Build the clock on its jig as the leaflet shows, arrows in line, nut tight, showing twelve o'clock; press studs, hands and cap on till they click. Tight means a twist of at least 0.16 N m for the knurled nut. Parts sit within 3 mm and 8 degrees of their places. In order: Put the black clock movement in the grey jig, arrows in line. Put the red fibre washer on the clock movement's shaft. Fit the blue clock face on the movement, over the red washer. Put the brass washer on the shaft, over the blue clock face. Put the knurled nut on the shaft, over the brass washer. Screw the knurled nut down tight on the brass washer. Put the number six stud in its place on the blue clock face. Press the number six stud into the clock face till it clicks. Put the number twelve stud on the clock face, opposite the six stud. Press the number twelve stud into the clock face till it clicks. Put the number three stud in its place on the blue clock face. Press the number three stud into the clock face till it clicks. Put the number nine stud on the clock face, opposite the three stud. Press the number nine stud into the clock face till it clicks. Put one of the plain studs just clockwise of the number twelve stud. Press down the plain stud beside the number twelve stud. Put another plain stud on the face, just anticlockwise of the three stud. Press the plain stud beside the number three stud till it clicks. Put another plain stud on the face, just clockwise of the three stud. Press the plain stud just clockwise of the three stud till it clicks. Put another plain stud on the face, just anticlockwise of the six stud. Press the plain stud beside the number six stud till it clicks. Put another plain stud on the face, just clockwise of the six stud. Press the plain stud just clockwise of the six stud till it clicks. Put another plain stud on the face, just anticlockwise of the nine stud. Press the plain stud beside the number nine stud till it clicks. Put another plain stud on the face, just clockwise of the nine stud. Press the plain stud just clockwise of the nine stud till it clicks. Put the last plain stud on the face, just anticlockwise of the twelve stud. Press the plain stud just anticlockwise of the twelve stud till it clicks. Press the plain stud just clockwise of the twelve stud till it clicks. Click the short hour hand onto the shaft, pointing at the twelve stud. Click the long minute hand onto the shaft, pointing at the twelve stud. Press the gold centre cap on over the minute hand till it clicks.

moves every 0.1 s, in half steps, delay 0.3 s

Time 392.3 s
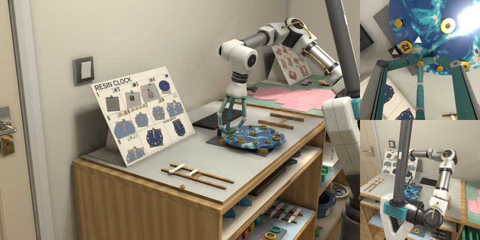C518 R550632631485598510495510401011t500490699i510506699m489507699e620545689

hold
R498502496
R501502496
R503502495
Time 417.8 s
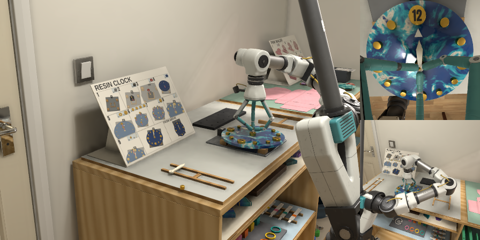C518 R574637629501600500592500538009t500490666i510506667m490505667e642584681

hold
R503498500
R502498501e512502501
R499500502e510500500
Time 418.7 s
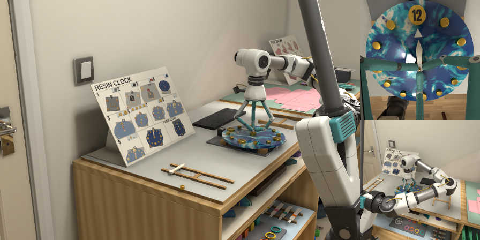C518 R574637629501600500592500538009t500490666i510505667m490505667e643583681

hold
R501504496t500513493i483492490m517490489
R500508497500500500500t500517489i478489485m522487484
R500512497
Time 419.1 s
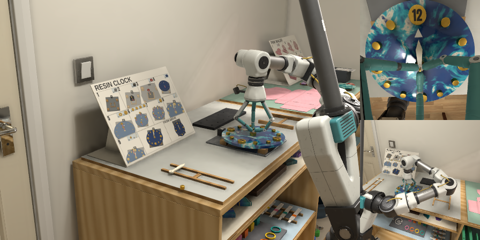C518 R574638629500600500593500538009t500490666i511506667m490505667e643583681

R502514497i477488485m522486484
R502518497
R502520497
Rt500518489i478487485m522487486
hold
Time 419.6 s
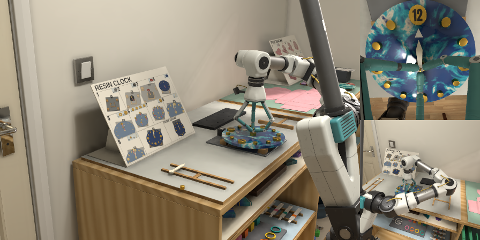C518 R574638629500600500593500538009t500491665i511506666m490506666e643584681

R501512498
R501504498
R502498497
R502494497
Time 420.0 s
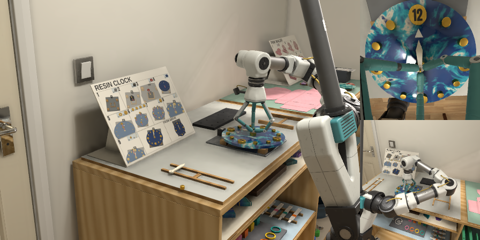C518 R574638629500600500593501538009t500491665i511506666m490506665e643584681

R502492497
hold
hold
Rt500514491i482490489m517490489
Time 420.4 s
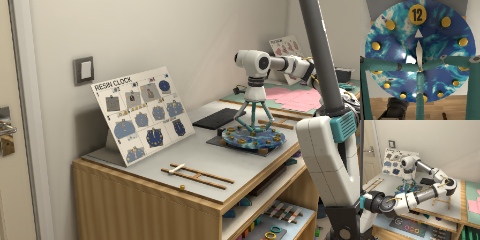C518 R574638629500600499593500538009t500491665i511506666m490506666e643584681

Rt500505497i494496497m506496497
Rt500499500i500501500m500500501
Rt500499500i501501500m499501500
Rt500498500i502502500m498502500
R500498497t500497500i503501500m497502500
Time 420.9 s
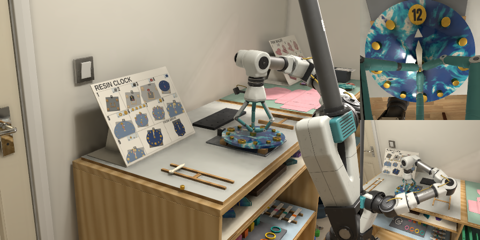C518 R574638629500600499593500538009t500490666i511506667m490505667e643584681

Rt500494501i504502500m495503500
Rm496502500
Rt500496501
hold
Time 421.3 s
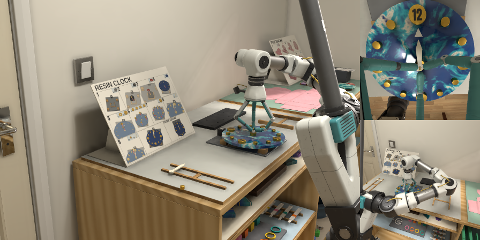C518 R574637629500600500593500538014t500488666i512507667m489507667e643583681

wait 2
R500496497
R500490497
R500480497
R500470497
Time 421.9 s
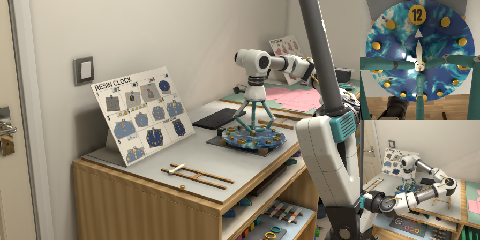C518 R574638629500600499593500538022t500483667i515509667m485509667e643584681

R500462497
R500454497
R501450496
R501462496
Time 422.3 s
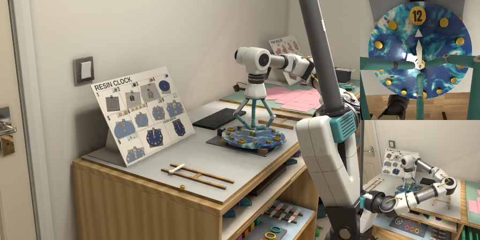C518 R574635629500600499593500538023t500483667i515509667m485509667e642583681

hold
hold
R501496498
hold
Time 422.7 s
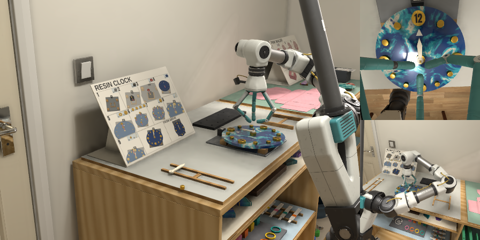C518 R574628629500600499592500538023t500483667i515509667m485509667e641580680

hold
R480500479500496500500t500498500i501501500m498501500e484492499
R460504460500492500500
R431508435500486500500i501501500
R410510415500482500500
R398510405502480501500
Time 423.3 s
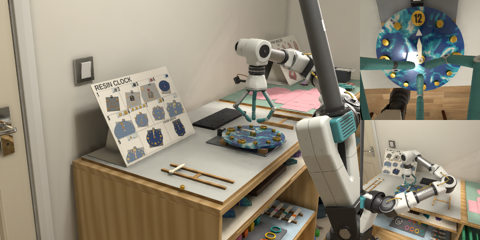C518 R574628629500600499592500538023t500482667i515509667m484509667e641579680

R395512399502478501500e362484460
R395512399500478503500e367482449
R395512399499478502500
R395512399499478502500
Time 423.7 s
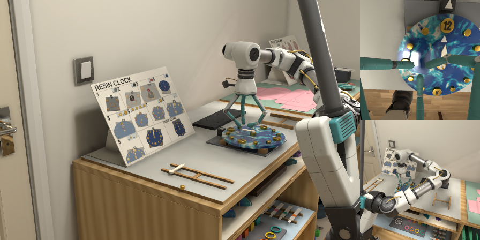C518 R561629617501600500589500546026t500481667i516510667m483510667e622575677

R395514399499478502500
R395512399499476502500
R395512399500476503500e392500417
R395512399500478503500
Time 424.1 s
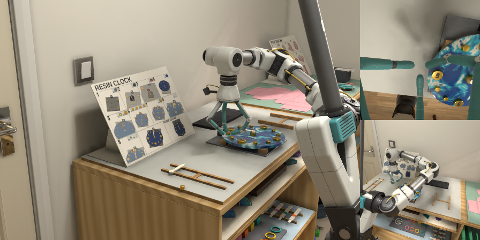C518 R543631602501600500582499557026t500481667i516510667m483510667e600572667

R395512399500478503500
R395512399500478503500
R395514399500478503500
R398514402500478503500
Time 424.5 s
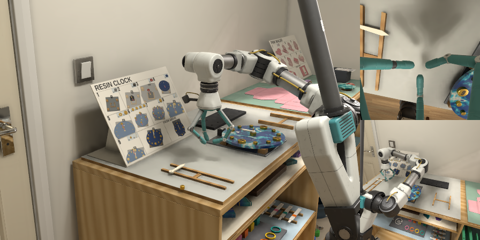C518 R526634586501600500574499567026t500481667i516510667m483510667e581572653

R404518406499480502500
R420528422499482502500
R438536442500486503500
R464530465
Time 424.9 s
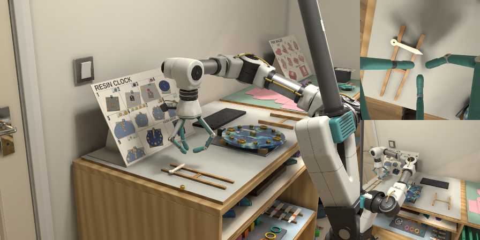C518 R509636570501600500565499576026t500481667i516510667m483510667e566573636

hold
hold
R501500498499500502500
hold
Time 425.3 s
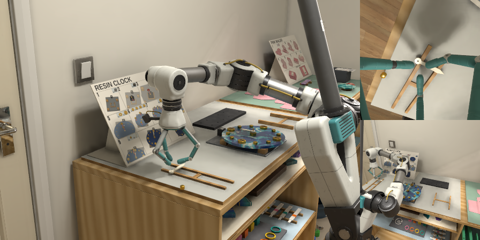C518 R497641559501600500558499581026t500481667i516510667m483510667e558577623

hold
hold
hold
hold
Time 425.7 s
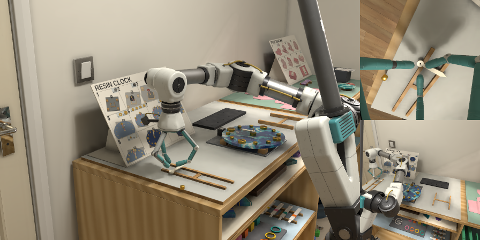C518 R497642559500600500558500581026t500481667i516510667m483510667e557577623

hold
R500512500
R500524500
R500530500
R500528500500498500500
hold
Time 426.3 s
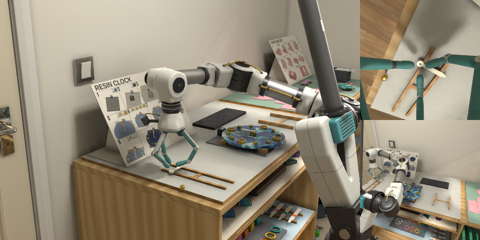C518 R496643559500600500558500581026t500481667i516510667m483510667e558578623

R501508498
hold
hold
hold
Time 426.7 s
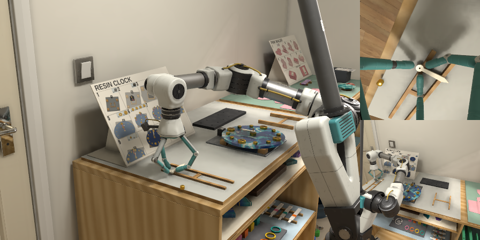C518 R496647559500600500557500582026t500481667i516510667m483510667e557580624

Rt500505500i496498500m504497500
hold
Rt500505500i496497500m504498500
Rt500505500i496497500m504498500
Ri496497500m504498500
Rt500505500i496498500m504498500
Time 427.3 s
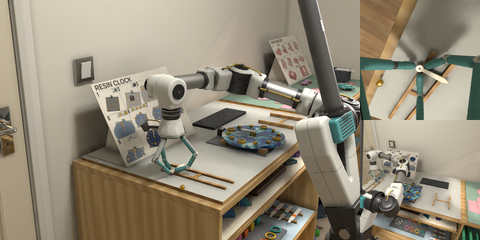C518 R496647559500600500557500582019t500485667i514508667m486508667e557580624

Rt500505500i496498500m504498500
Ri500501500m500501500
Rt500501498i497499498m503498498
Rt500503497i494496496m506496496
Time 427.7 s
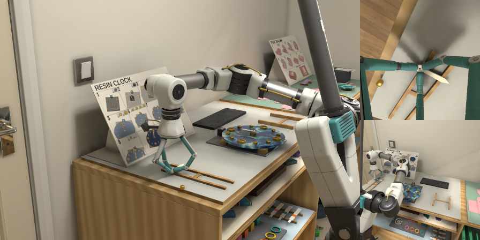C518 R496647559500600500557500582010t500490667i510505668m489506668e557580624

Rt500504496i492495495m508495495
Rt500505497
R501488498i493496496
R501470498
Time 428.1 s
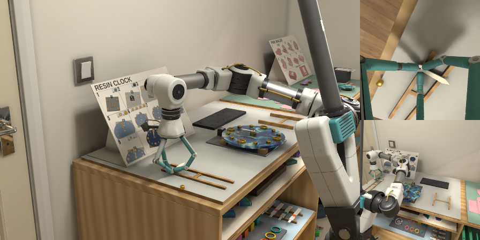C518 R496647559500600500557500582009t500491667i510505668m489506668e557580624

R504440501m507496496
R509408504500496500500
R527400521500486500500
R551416543500472500500
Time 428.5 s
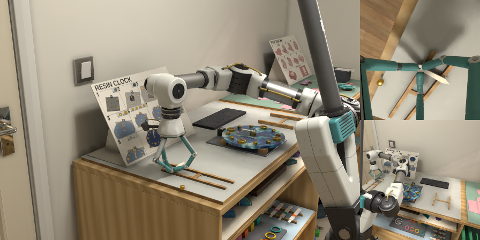C518 R496646559500600500557500582009t500490667i510505668m490506668e557580624

R571444562500460500500
R584470576500452500500e555492592
R587486578501450498500
R589494579501448498500
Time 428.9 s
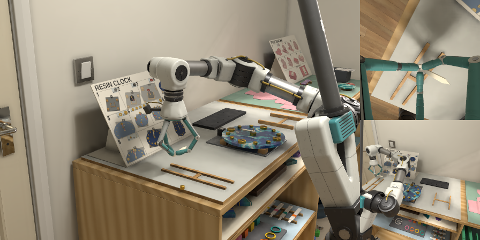C518 R500632562500600500552501585009t500490667i510505668m490506668e560573626

R590498577501448498500
R589498579501450498500
R590498577501450498500
R588498576501450498500e581506579
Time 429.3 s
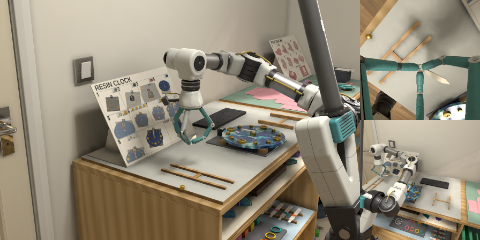C518 R513628574499600500527501596009t500491667i510505668m490506668e570572641

R588500576501448498500e593498577
R588498576501448498500e594500571
R588498576501450498500e592514567
R588498576501450498500e595522564
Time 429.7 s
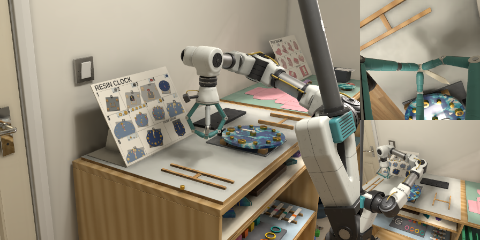C518 R528628588499600500498500600009t500491667i510505668m490506668e582575656

R587500578501450498500e608508558
R587498578501450498500e613510555
R588496576501450498500e614518550
R588498576500448497500e612532546
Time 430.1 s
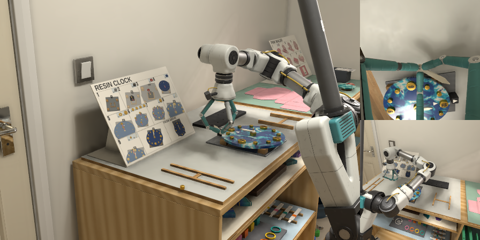C518 R542629600499600500470500595009t500490667i510505668m490506668e598575667

R588500576500448497500e615536541
R588500576501448498500e626522532
R584504571501452498500e622522524
R573514563501458498500e611528519
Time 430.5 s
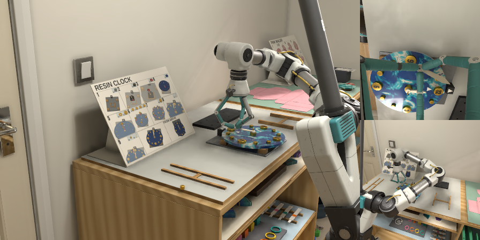C518 R556628614499600499444500583009t500491667i510505668m490506668e616577676

R554518545501468498500e581530513
R530514526
hold
hold
